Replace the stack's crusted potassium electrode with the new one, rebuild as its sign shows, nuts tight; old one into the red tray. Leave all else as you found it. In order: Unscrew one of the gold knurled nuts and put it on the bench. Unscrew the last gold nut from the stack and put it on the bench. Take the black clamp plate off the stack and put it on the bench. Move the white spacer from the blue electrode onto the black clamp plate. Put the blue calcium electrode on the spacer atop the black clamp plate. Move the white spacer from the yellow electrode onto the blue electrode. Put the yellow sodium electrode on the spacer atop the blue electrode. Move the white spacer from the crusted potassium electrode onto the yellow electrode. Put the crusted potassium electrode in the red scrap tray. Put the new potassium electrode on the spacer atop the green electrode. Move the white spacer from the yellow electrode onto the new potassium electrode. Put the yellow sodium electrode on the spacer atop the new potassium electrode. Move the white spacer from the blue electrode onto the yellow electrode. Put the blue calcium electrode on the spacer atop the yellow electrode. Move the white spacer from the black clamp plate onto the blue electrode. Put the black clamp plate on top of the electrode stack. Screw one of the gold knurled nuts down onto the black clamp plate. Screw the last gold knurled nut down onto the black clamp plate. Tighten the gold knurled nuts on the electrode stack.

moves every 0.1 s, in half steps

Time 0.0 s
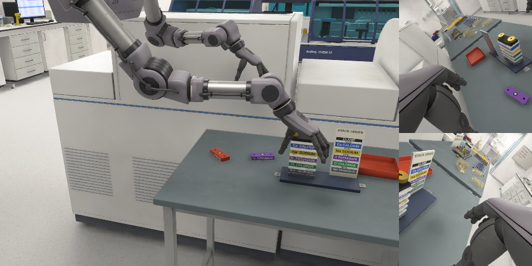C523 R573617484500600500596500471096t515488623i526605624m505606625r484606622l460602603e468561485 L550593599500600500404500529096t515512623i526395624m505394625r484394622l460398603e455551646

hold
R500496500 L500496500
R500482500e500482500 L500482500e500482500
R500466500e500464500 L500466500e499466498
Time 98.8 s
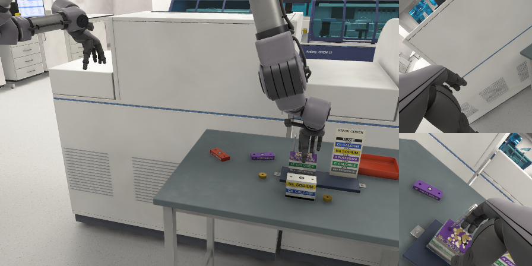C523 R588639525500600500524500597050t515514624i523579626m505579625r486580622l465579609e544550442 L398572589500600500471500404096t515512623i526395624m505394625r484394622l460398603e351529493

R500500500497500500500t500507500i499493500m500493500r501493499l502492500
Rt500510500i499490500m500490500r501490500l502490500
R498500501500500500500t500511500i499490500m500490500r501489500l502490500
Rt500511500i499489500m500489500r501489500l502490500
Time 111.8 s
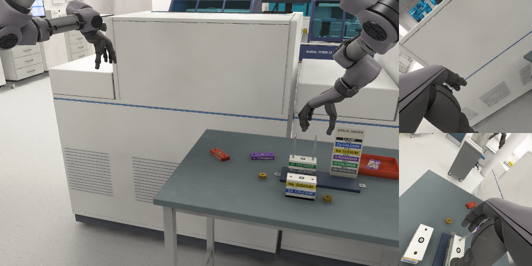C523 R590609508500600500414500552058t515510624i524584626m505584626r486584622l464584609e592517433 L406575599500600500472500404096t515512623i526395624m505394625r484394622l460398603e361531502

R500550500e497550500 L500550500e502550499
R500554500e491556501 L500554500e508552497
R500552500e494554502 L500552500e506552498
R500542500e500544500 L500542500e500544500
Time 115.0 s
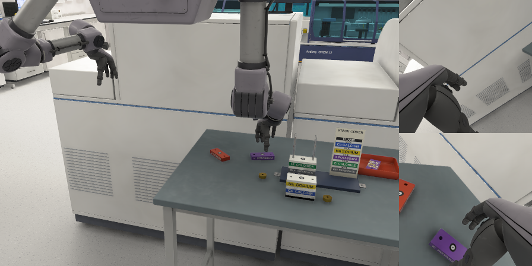C523 R560648565500600500489500599070t515504624i524589626m505589626r485590622l463590609e532573472 L406589598500600500472500404096t515512623i526395624m505394625r484394622l460398603e361547503

R500542500
R500520500
hold
hold
hold
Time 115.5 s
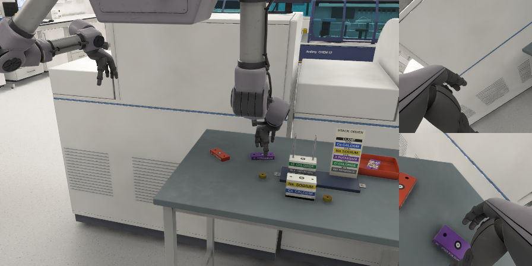C523 R560651565500600500489500599070t515504624i524589626m505589626r485590622l463590609e532573474 L406589598500600500472500404096t515512623i526395624m505394625r484394622l460398603e361547503

R500514497498502501500t500504500i500498500m500497500r500497500l501495501
R500526497t500507500i500495500m500493500r501493500l502491501
R500530497t500510500i499492500m500490500r501490500l502490500
R502524499t500511500i499490500m500489500r501490500l502490499
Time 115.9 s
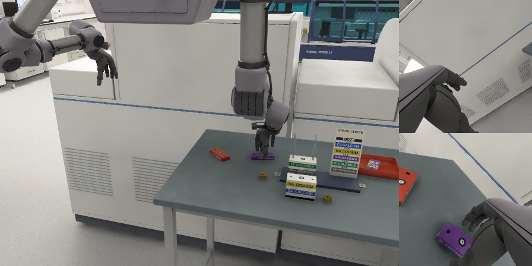C523 R560656565499600500490500600057t515511624i524584626m505582626r486583622l465580610e533573476 L406589598500600500472500404096t515512623i526395624m505394625r484394622l460398603e361547503

Rt500511500i499490500m500489500r501490500l502491500
Rt500510500i499489500m500489500r501490500l502491500
R500500500t500509500i499489500m500489500r501489500
Rt500509500i499493500m500494500r500495500l501495500
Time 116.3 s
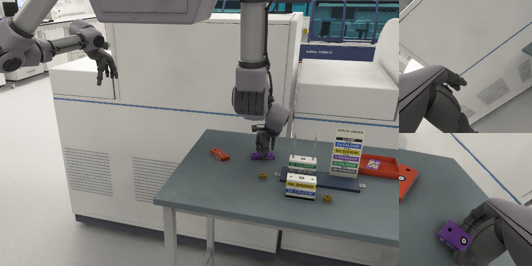C523 R560657565500600500490500600033t515522625i523571626m505569626r487570622l467569609e533573476 L406589598500600500472500404096t515512623i526395624m505394625r484394622l460398603e361547503

Rt500500499i500498499m500498499r500495500l501495500
R499500498t502523493i499488496m500494497r500495500
R500488500t505543481i498477492m500488494r501493498
R502472499t507555469i498470488m500484493r501491497
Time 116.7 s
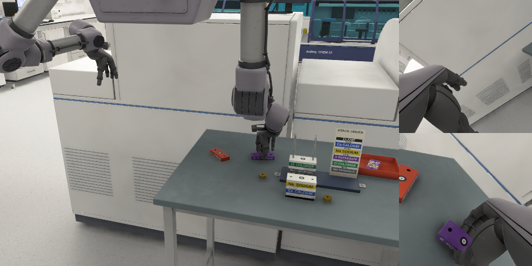C523 R560656565500600500490500600030t515523624i522569625m505568625r488566622l468564609e533573476 L406589598500600500472500404096t515512623i526395624m505394625r484394622l460398603e361547503

R508450490500504500500t507553470r501490497
R516432477500506500500t508553470i497469487m500482493r501491497l500498500
R529424458500510500500r501490497
R543420443500514500500t507550472i498470488m500483493
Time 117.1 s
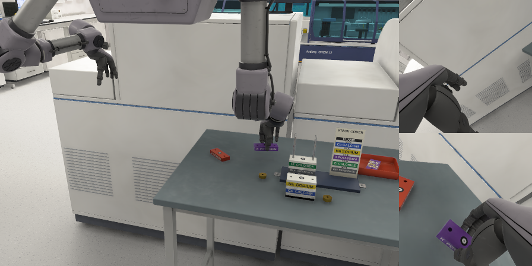C523 R563644560500600500494500600029t515524624i522569625m505568625r487567622l469563609e533573466 L406589599500600500472500404096t515512623i526395624m505394625r484394622l460398603e360547503

R548422432500516500500t507548475i498472490m500484494r501491497
R548422432500516500500t506545478i498474491m500485494
R548422432500516500500t506543480i498475491m500485495r501492497
R549422434500516500500t505541482i498476492m500486495
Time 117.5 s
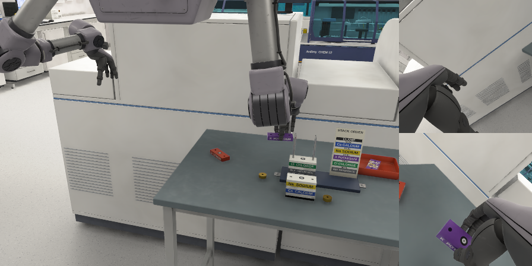C523 R573627546500600500506500600029t515524624i522569625m505568626r487567622l469562609e542569448 L406589598500600500472500404096t515512623i526395624m505394625r484394622l460398603e360546503

R548424432498516501500t504540483r501493498
R548424432498516501500t504539483i498477492m500487495
R546432436500516500500t504538484i498478493
R540448445500514500500
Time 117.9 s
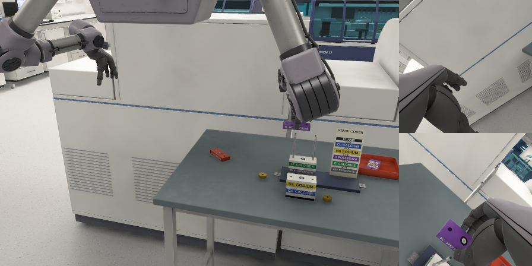C523 R583611532500600500518500598030t515524624i522570626m505568626r487567622l469562609e561556429 L406589598500600500472500404096t515512623i526395624m505394625r484394622l460398603e360546503

R529482458500510500500t504539484
R521514471500508500500
R512532482
R504532492
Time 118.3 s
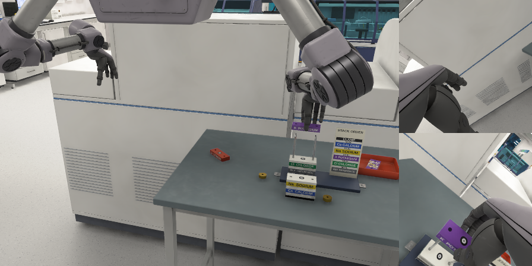C523 R587612525500600500523500597030t515524624i522569626m505568626r487567622l469562609e568548423 L406589598500600500472500404096t515512623i526395624m505394625r484394622l460398603e360547503

R500520497
hold
hold
hold
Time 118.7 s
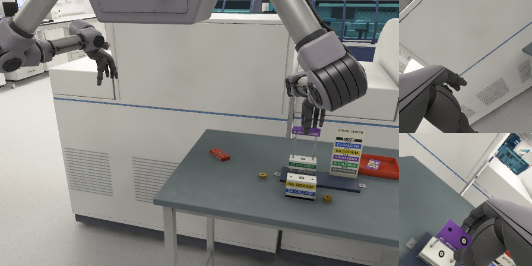C523 R587614525500600500523500597030t515524624i522569626m505568626r487567622l469562609e567549423 L406589598500600500472500404096t515512623i526395624m505394625r484394622l460398603e361547503

R500504503499498498500
R501506504496496498500
R502508503
R501508502
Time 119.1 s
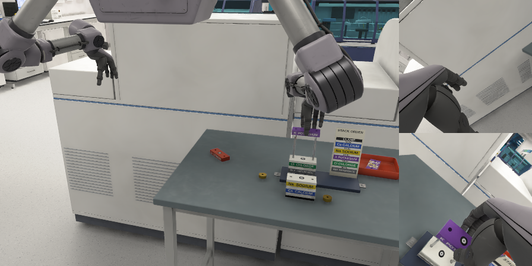C523 R588615525501600498522502598030t515524624i522569626m505568626r487567622l469562609e566551424 L406589599500600500472500404096t515512623i526395624m505394625r484394622l460398603e361547503

hold
R500502500
hold
hold
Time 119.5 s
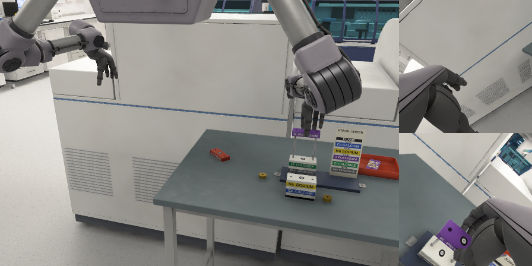C523 R588616525501600498522502598030t515524624i522569626m505568626r487567622l469562609e565551424 L406589598500600500472500404096t515512623i526395624m505394625r484394622l460398603e361547503

R500508500502500499500
R499514498503500498500
R499516498
R500512500
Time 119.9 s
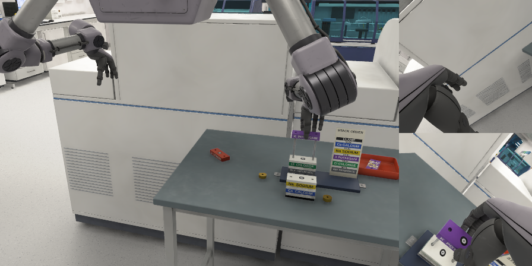C523 R588618525502600500522500598030t515524624i522569626m505568626r487567622l469562609e563552424 L406589598500600500472500404096t515512623i526395624m505394625r484394622l460398603e361547503

hold
hold
R500500500
hold
R500502500
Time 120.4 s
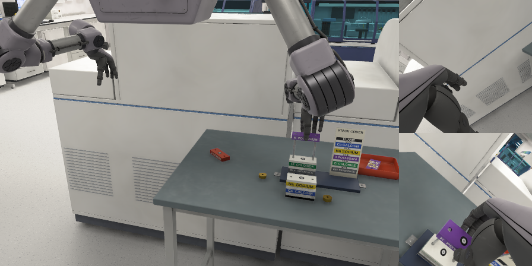C523 R588619525502600500522500598030t515524624i522569626m505568626r487567622l469562609e562553425 L406589598500600500472500404096t515512623i526395624m505394625r484394622l460398603e361547503

R500512500
R500524500
R500536500
R500544500
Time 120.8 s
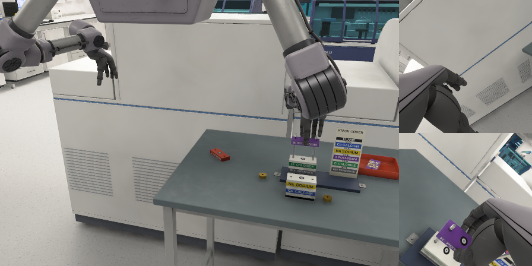C523 R588625525502600500522500598030t515524624i522569626m505568626r487567622l469562609e559555426 L406589598500600500472500404096t515512623i526395624m505394625r484394622l460398603e361547503

R500546500500498500500
R500546500t503539484
R502544499
R500540500
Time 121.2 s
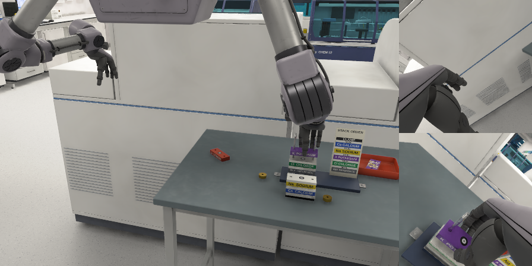C523 R588635525502600500521500598030t515524624i522569626m505568626r487567622l469562609e555559430 L406589598500600500472500404096t515512623i526395624m505394625r484394622l460398603e361547503

R500530500
R500520500
hold
hold
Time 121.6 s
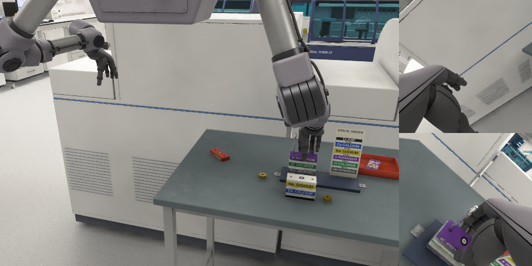C523 R588638525502600500521500598030t514524624i522569625m505568626r487567622l469562609e553561432 L406589598500600500472500404096t515512623i526395624m505394625r484394622l460398603e361547503

R500500500
hold
Rt503530490i499484495m500490497r500494498
Rt501511498i500494499m500497499r500498499
Rt500499500i500501500m500501500r500501500
Rl500501500
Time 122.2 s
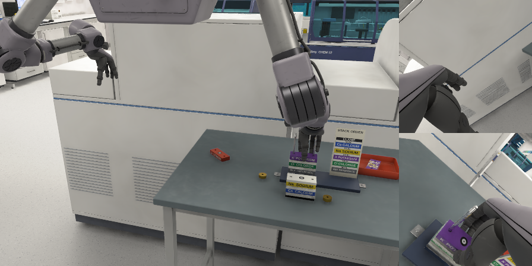C523 R588638525502600500521500598033t515521624i523570626m505569626r487568622l469562609e553561432 L406589598500600500472500404096t515512623i526395624m505394625r484394622l460398603e361547503

Ri500501500m500501500r500501500l500502500
Rt500500499i500501500m500501500r500501500
R500498500t500498500i500503500m500503500r500503500l499503500
R500488500t500494500i501506500m500506500r499507500l498508500
R500472500t500493500i501508500m500508500r499509500l497512500
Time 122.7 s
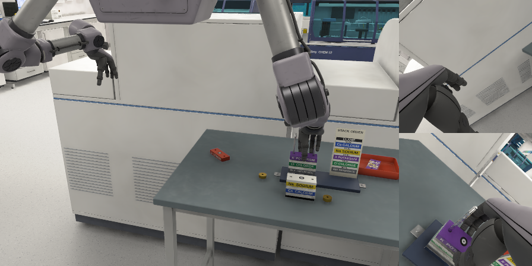C523 R588637525502600500521500598040t514519624i523574626m505573626r487572622l468567609e553561432 L406589598500600500472500404096t515512623i526395624m505394625r484394622l460398603e361547503

R502454499t501492500i501509500m500509500r499510499l497515500
R502440499t501492500i501510500m500510499r499510499l497513500
R500434500t500491500i501510500m500511499r499510500l498511500
R500432500t500490500i501511500m500511500r499510500l498508499
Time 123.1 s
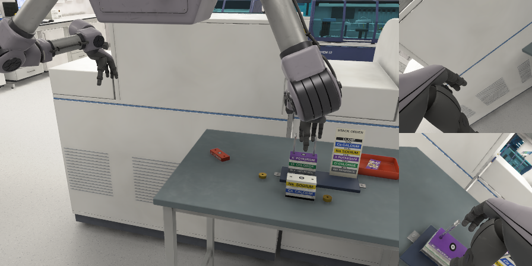C523 R588626525502600500521500598063t515509624i524587626m505586625r486585622l464586610e558556427 L406589598500600500472500404096t515512623i526395624m505394625r484394622l460398603e360547503

R500434500t500492500i501508500m500508500r499508500l499506498
R499436496t500495500i500504500m500504500l499504499
R496446483i500500499
R490464465i500499500r500501500
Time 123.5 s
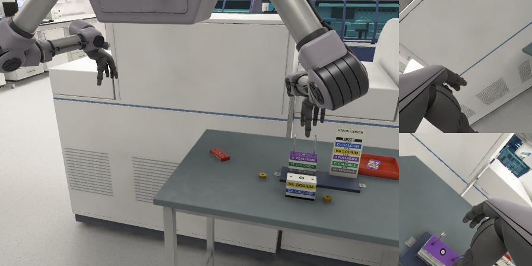C523 R587613524502600500521500598078t515501624i525594626m505593625r485593622l463591608e568547421 L406589599500600500472500404096t515512623i526395624m505394625r484394622l460398603e360547503

R482494439500502503500
R477520421
R475542412501502502500
R476556417501502502500
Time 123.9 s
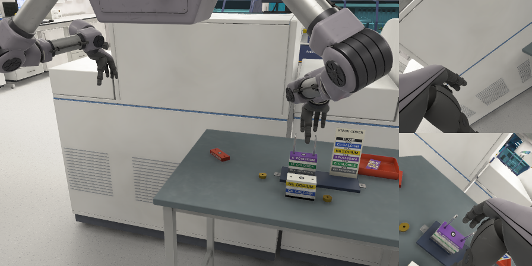C523 R583615509501600500522500598078t515500624i525593626m505593625r485593622l462592608e569536410 L406589598500600500472500404096t515512623i526395624m505394625r484394622l460398603e360547503

R479568432
R484574450500502500500
R490578465
R492576479
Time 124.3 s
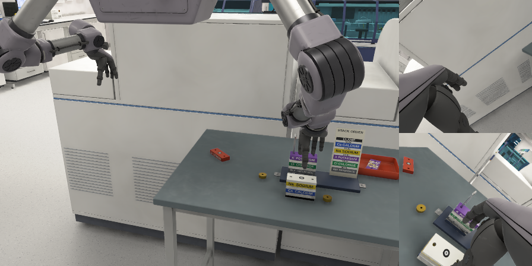C523 R579630497500600500523500597078t515500624i525593626m505593625r485593622l462592608e555540407 L406589598500600500472500404096t515512623i526395624m505394625r484394622l460398603e361547503

R498560490
R499542496
R500518500
R501506502
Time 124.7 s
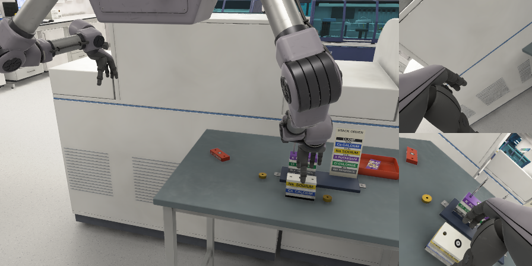C523 R579639496501600500523500597078t515500624i525593626m505593625r485593622l462592608e549546410 L406589598500600500472500404096t515512623i526395624m505394625r484394622l460398603e361547503

hold
hold
hold
hold
R500512500t500504500i500498500m500497500r500497500l502492502
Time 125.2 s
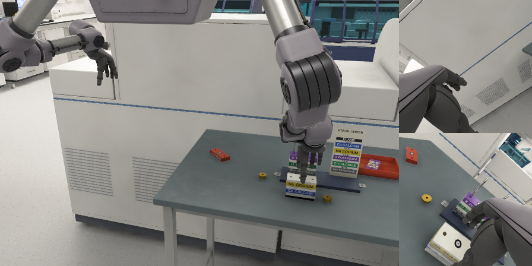C523 R579639496501600500523500597078t515500624i525593626m505593625r485593622l462592608e549546410 L406589598500600500472500404096t515512623i526395624m505394625r484394622l460398603e361547503

R500524500500498503500t500508500i500495500m500493500r501493500l502489502
R498526501t500510500i499492500m500490500r501490500l503487501
R501520502500498500500t500511500i499490500m500489500r501490500l502489500
R500512500t500511500i499490500m500489500r501490500l502491500
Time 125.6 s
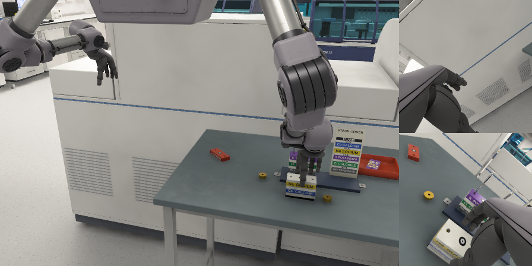C523 R579644496500600500522500598058t515511624i524585626m505583625r486583622l466577610e548549413 L406589598500600500472500404096t515512623i526395624m505394625r484394622l460398603e361547503

Rt500511500i499490500m500489500r501489500l501497500
Rt500509500i499490500m500495500r500495500l501497500
Rt500502500i499494500m500495500r500495500
Rt501508499i500494499m500497499r500495500l501497500
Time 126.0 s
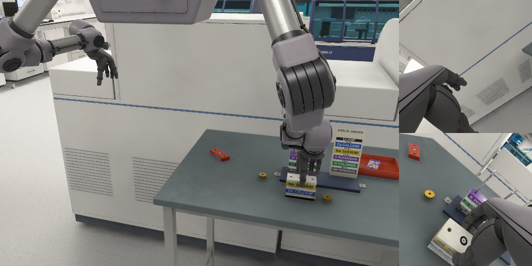C523 R579645496500600500522500598041t515518625i523575626m505574626r487574622l467572610e548549413 L406589598500600500472500404096t515512623i526395624m505394625r484394622l460398603e361547503

R500498500t503531491i499484496m500491497
R500488500t506550478i498474492m500487496r501493498
R501472502t506551475i498473491m500486495r501492498
R503450505t506549477i498472491m500484495l500498500
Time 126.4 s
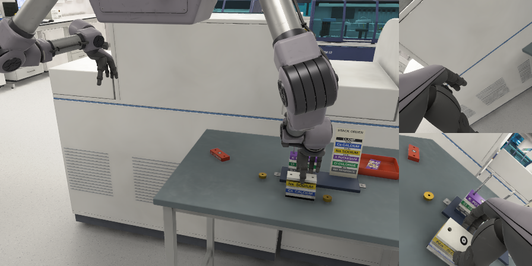C523 R579642496500600500522500598037t515521624i523574626m505573625r487572622l467570610e549547411 L406589598500600500472500404096t515512623i526395624m505394625r484394622l460398603e361547503

R504434509t505543482i498474492m500485496r501493498l501497500
R506426523t504537486i498478494m500487497
R511424536t503530491i499482496m500490498r500495499
R516426555500502500500t502522494i499487497m500492498r500497499
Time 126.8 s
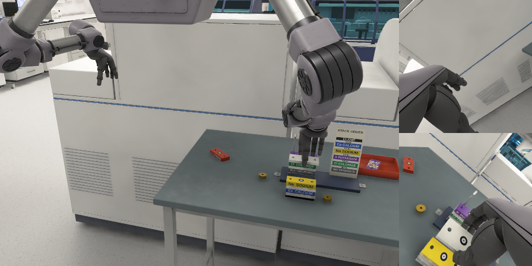C523 R581627501500600500522500598038t515520624i523574626m505573626r487572622l468567610e558540408 L406589598500600500472500404096t515512623i526395624m505394625r484394622l460398603e360547503

R521430568t501515496i499491498m500494498
R523438582t501512498i499493499m500495499r500498499
R526446586500502500500t501511498i500494499m500496499r500499500
R522464577t501518497i499491499m500495499r500499500
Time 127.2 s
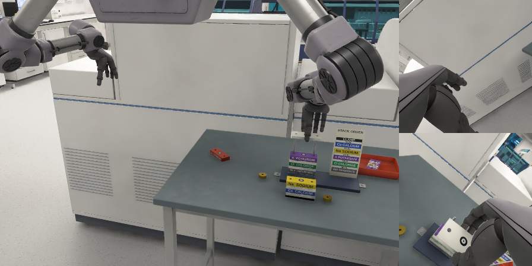C523 R586614517500600500523500597040t515518624i523574626m505573626r487572621l468567610e569542416 L406589598500600500472500404096t515512623i526395624m505394625r484394622l460398603e361547503

R516488555t502528493i499486497m500492498r500497500
R507510531t503537488i499481495m500489497r500495499
R503522515t503535489
R501520504t503532490i499482496m500490497
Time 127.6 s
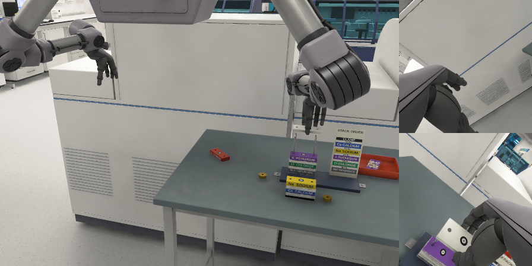C523 R588614525500600500524501597038t514520624i523573626m505573626r487572622l468567610e567549423 L406589598500600500472500404096t515512623i526395624m505394625r484394622l460398603e361547503

Rt504531491i499484496
Rt503528492i499485496m500491497r500496499
Rt503524494i499487497m500492498
Rt502521495i499489498m500493498r500497499
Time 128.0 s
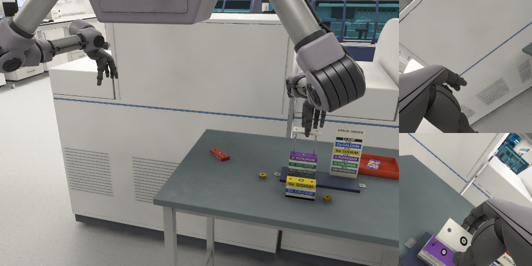C523 R588615525500600500524500597038t514520624i523573626m505573625r487572622l468567610e566550423 L406589598500600500472500404096t515512623i526395624m505394625r484394622l460398603e361547503

R499506498t502520495
R497512500500502500500t502520496i499490498
R498514501t502521495i499489497r500498500
R498510501t502526493i499486497m500492498r500497500
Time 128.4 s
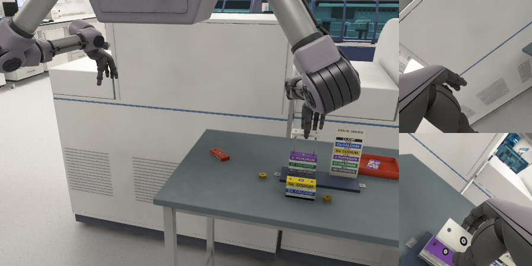C523 R588617525500600500525500597039t515519624i523573626m505573625r487572622l468567610e564551424 L406589598500600500472500404096t515512623i526395624m505394625r484394622l460398603e361547503

R500506500t503529492i499485497
Rt503532490i499483496m500490497r500496499
Rt503533490r500495499
Rt503532490
Rt503530491
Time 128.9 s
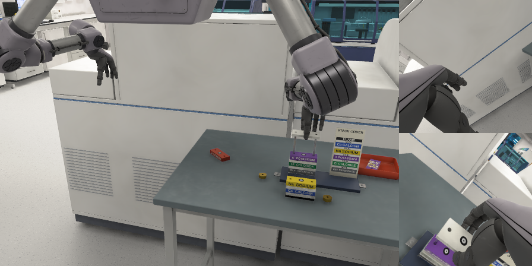C523 R588618525500600500525500597038t515520624i523573626m505573626r487572622l468567610e563552424 L406589598500600500472500404096t515512623i526395624m505394625r484394622l460398603e361547503

R500506500502498499500t503528492i499485496m500491497r500496499
R502514499t502527493i499486497
R500516500t502525494m500492498
R501512502i499487497
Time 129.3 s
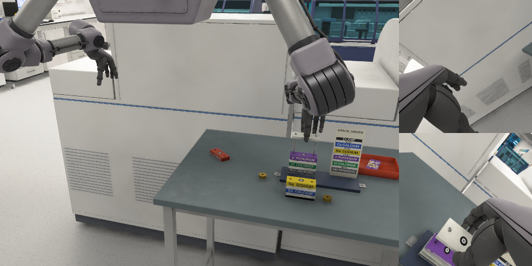C523 R588620525500600500524500597038t515520624i523573625m505573625r487572622l468567610e562553425 L406589598500600500472500404096t515512623i526395624m505394625r484394622l460398603e361547503

R501506502t502524494r500497499
Ri499488497m500493498
R500500500i499488498
Rt502527493i499486497m500492498
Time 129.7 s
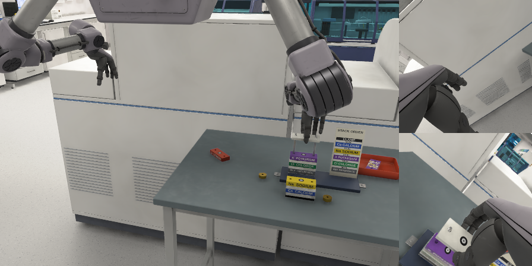C523 R588621525500600500524499597038t515520624i523573625m505573625r487572622l468567610e561553425 L406589598500600500472500404096t515512623i526395624m505394625r484394622l460398603e361547503

R500502500t503529492i499485497m500491498
R500512500
R500526500
R498538501t502527493
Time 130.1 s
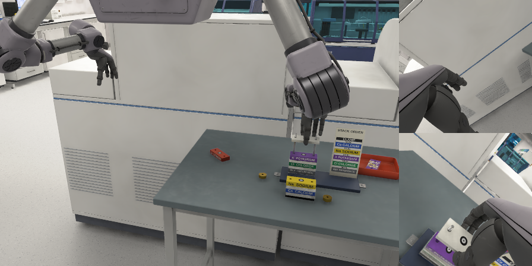C523 R588624525500600500524500597038t515520624i523574626m505573626r487572622l468567610e560555426 L406589598500600500472500404096t515512623i526395624m505394625r484394622l460398603e361547503

R499546498
R500546500497498500500t502526493i499486497
R500544500t502525493i499487497m500492497
R500532500500500500500t502524494
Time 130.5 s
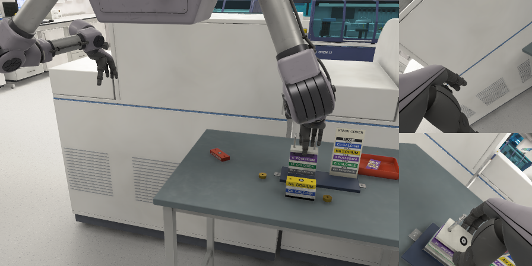C523 R588633525500600499523501597038t515520624i523574626m505573626r487572622l468567610e555559430 L406589598500600500472500404096t515512623i526395624m505394625r484394622l460398603e361547503

R499520498m500492498
R500508500t503526493i499486497
Rt503528493m500491498
hold
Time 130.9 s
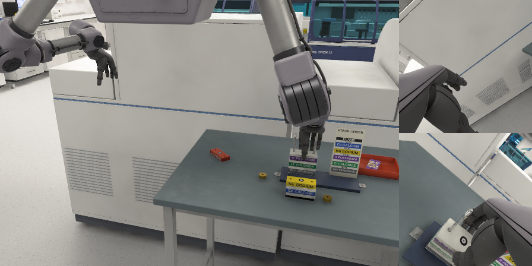C523 R588636525500600500523500597038t515520624i523574626m505573626r487572621l468567610e554560431 L406589598500600500472500404096t515512623i526395624m505394625r484394622l460398603e361547503

R500500500t502527493
Rt502520495i499489498m500493498r500498500
Rt501507499i500496500m500498500r500499500
Rt500499500i500501500m500501500r500501500
Rl500501500
R502498499i500501500m500501500r500501500l500502500
R502488499t500500499i500501500m500501500r500501500
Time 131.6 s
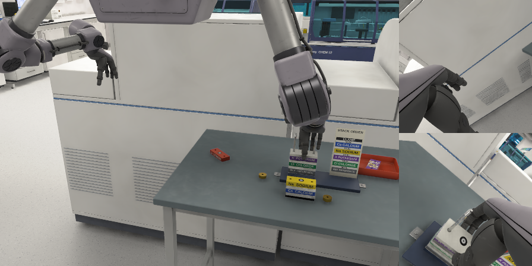C523 R588636525500600500523500597043t515517624i523576626m505575626r487574622l467568610e554560431 L406589598500600500472500404096t515512623i526395624m505394625r484394622l460398603e361547503

R500472500t500498500i500503500m500503500r500503500l499504500
R500454500t500494500i501506500m500506500r499506500l498508500
R500440500t500492500i501508499m500508499r499509500l497513500
R500436500t500491500i501509500m500510500r499511500l497515500
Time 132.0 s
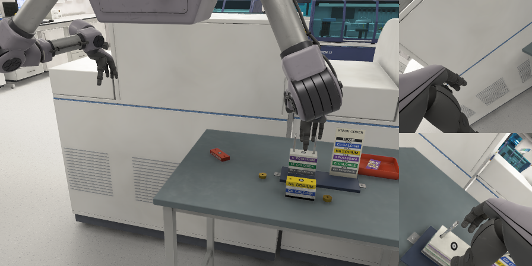C523 R588626525500600500523500597056t515511624i524583625m505582625r486582622l465580610e558556427 L406589598500600500472500404096t515512623i526395624m505394625r484394622l460398603e360547503

R500436500t500492500i501508500m500509500r499510500l497512499
R500434500
R498436494
R493456476
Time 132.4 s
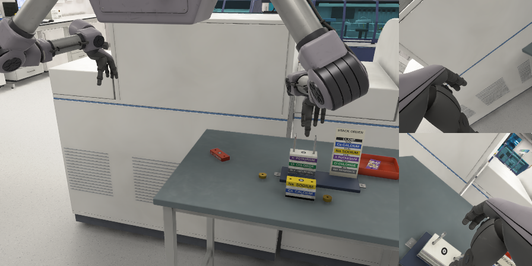C523 R587612524500600500523500597069t515505624i524589626m505589626r485590622l463589609e567549423 L406589599500600500472500404096t515512623i526395624m505394625r484394622l460398603e360547503

R488480455
R480510433
R475532420
R475552415500502500500
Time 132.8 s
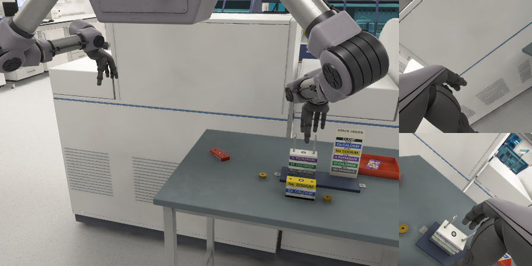C523 R583615510500600500523500597070t515505624i524589626m505589626r485590622l463589609e569538412 L406589598500600500472500404096t515512623i526395624m505394625r484394622l460398603e360547503

R478562423
R481572438
R487576453
R491578470
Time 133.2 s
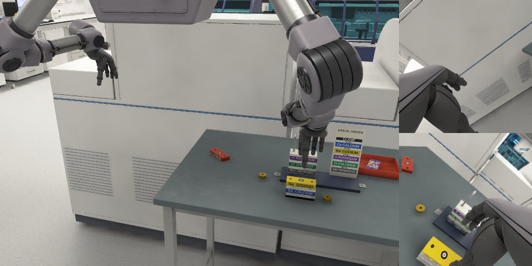C523 R580630498501600500524500597070t515505624i524589626m505589626r485590622l463589609e556540407 L406589598500600500472500404096t515512623i526395624m505394625r484394622l460398603e361547503

R495574482
R496558491
R499540496
R502520499
